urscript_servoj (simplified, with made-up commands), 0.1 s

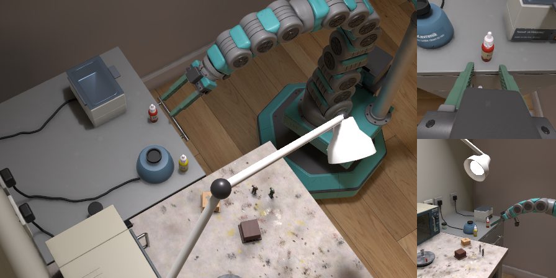R joints 26 -2 -1 23 5 14 -3, 563 -227 800, 72 -32 -62, -40 -92 0, 44. Torso joints 102. Camera 1243 450 2403, -37 -29 -88, -65 76 2
servoj([0.4485, -0.0309, -0.0185, 0.3986, 0.0788, 0.2442, -0.0545])
rq_move(113)
set_torso([0.102])

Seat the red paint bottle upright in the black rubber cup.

servoj([0.4483, -0.0284, -0.0202, 0.3971, 0.0797, 0.2435, -0.0519])
